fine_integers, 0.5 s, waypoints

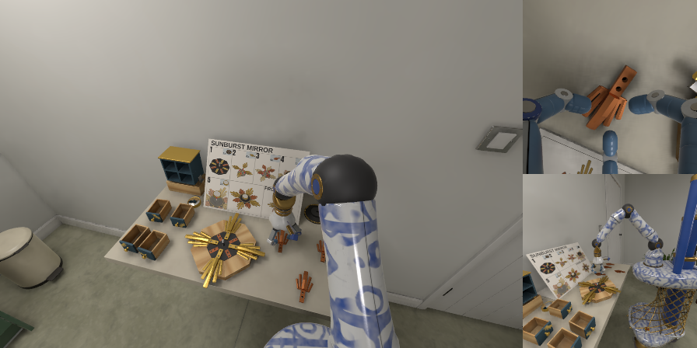R 514 104 18, -1 0 -100, 12 99 0, 46, tips 0 -31 133, 27 16 132, -26 16 133. Base. Camera 26 155 717, 78 4 -63, 5 -100 0
51362,10437,1785,-1930,-31215,38,4595,0,-3129,13272,2676,1566,13231,-2641,1552,13252,0,0,0

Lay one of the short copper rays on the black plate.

51358,10565,334,-2473,-31281,16,3098,0,-2264,13271,1819,1063,13231,-1783,1043,13251,15,-16,0
